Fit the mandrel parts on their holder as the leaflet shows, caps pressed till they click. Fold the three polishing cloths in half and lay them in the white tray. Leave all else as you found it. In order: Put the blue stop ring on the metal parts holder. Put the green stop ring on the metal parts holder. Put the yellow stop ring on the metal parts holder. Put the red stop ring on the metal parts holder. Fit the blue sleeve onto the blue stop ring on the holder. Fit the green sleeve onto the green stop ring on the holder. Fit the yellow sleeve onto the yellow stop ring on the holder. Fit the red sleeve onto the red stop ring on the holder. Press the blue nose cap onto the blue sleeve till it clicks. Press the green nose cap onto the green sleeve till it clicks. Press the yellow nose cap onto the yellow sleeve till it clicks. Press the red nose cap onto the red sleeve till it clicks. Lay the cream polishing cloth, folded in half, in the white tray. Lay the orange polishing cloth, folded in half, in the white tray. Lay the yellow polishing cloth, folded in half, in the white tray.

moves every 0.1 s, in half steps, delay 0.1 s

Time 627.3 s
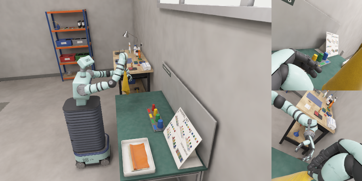C527 R460667710490600502519500598000t514539602i519544605m503545605e431679652 L463716751466531411407500536036t513485605i518437606m503436605e389721824

hold
hold
hold
hold
hold
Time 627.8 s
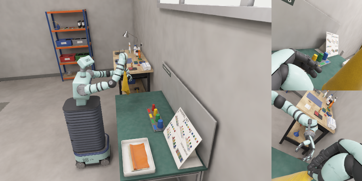C527 R460667709490600502519500598000t514539602i519544605m503545605e432680652 L463716751466531411407500536036t513485605i518437606m503436605e389721824

hold
hold
hold
hold
hold
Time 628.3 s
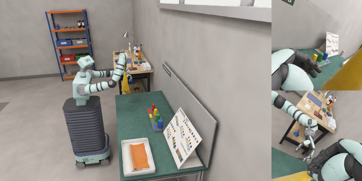C527 R460667709490600502519500598000t514539602i519544605m503545605e432680652 L463716751466531411407500536036t513485605i518437606m503436605e389721824

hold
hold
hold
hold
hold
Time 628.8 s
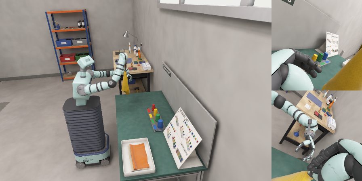C527 R460667709490600502519500598000t514539602i519544605m503545605e432680652 L463716751466531411407500536036t513485605i518437606m503436605e389721824

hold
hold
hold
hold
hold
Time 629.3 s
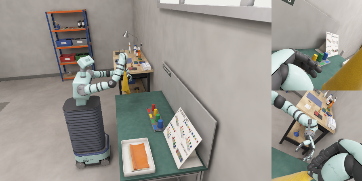C527 R460667709490600502519500598000t514539602i519544605m503545605e432680652 L463716751466531411407500536036t513485605i518437606m503436605e389721824

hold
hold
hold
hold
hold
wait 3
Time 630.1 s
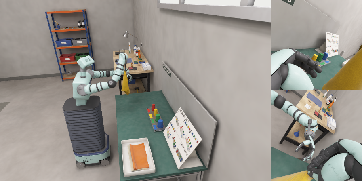C527 R460667709490600502519500598000t514539602i519544605m503545605e432680652 L463716751466531411407500536036t513485605i518437606m503436605e389721824

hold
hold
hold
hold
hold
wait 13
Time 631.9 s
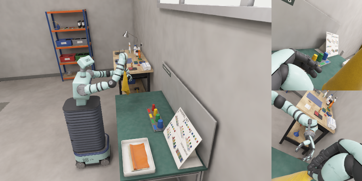C527 R460667709490600502519500598000t514539602i519544605m503545605e432680652 L463716751466531411407500536036t513485605i518437606m503436605e389721824

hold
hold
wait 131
R497496497500498500500 L497500497500502500500
R493494496500496500500e499494497 L497502495497504501500
R491492495501494498500e498492493 L496504492496504501500
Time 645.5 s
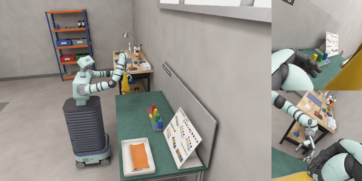C527 R460667709490599502518500598000t514538602i519544605m503545605e431679652 L463716751465531412407500537036t513485605i518437606m503436605e390721823

R489492494501494496500e499494491 L497506491495506503500e509520484
R487492494499492496500 L495510490494508504500e514524477
R487492494499490496500 L495512488494510504500e514524477
R485490493501490496500 L495510488495510503500e514522475
R485490493501492496500 L495512488495510503500e512522475
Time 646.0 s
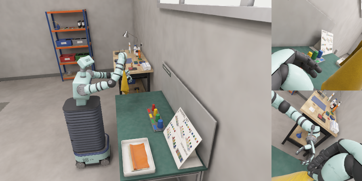C527 R457665708493600501511500599000t514538602i519544605m503545605e431678649 L462719749458526413410499543036t513485605i518437606m503436605e392726820

R485488493499492496500 L495512488494508504500e512518475
R485492495499490496500 L494512487494508504500e512520475
R487492496501490496500 L495512488494510504500e513518473
R487490494501490496500 L495510488494510504500e513516473
R487490494499490496500e497490491 L495510488494510504500e511516472
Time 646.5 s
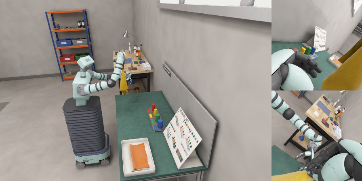C527 R454663707497600501502499600000t514538602i519544605m503545605e431677648 L461723746450519416414498551036t513485605i518437606m503436605e394731813

R485492493499490496500e495490488 L495512488495510503500e511514474
R485490493501490496500 L495512488495508503500e512514475
R485490493501490496500 L495512488494508504500e511512472
R487490496501490496500 L495512490494510504500e512510470
R487490496499492496500 L493512489492510504500e514510471
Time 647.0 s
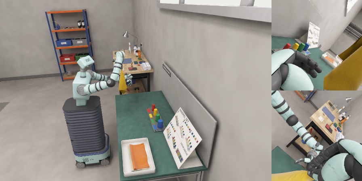C527 R451662706501600501493499600000t514538602i519544605m503545605e430675646 L461727743442512420419498558036t513485605i518437606m503436605e396736807

R485490495499492496500 L494512487492510504500e513510473
R485490493501490496500e498492493 L495512488495510503500e514508471
R487492494501490496500e497492491 L495510488495510503500e514506471
R487492494499490496500e496492492 L495510488494508504500e512504470
R485490493499490496500 L495512488494508504500e512502470
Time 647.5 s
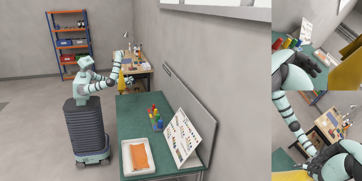C527 R449660705505600502484499599000t514538602i519544605m503545605e429673644 L460730741434505425425499566036t513485605i518437606m503436605e399739800

R485490495501490496500 L493512489494510504500e514500471
R487492496501492496500 L493510489495508503500e513500473
R490492497499494497500 L497508491497506503500e511500474
R492494498499494497500 L496506492497506501500e511500478
R492496498501496498500 L496502494497504501500e508500482
